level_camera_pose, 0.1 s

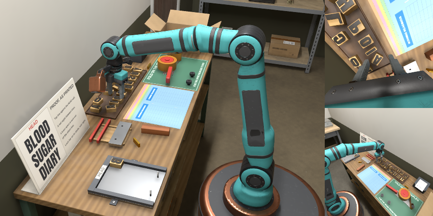R -190 854 1342, 0 100 -1, 85 -1 -53, 55. Camera 942, 1 57 82, 100 -2 0
R452713586500600499585499447055

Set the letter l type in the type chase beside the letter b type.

R450715607501600500581499441055
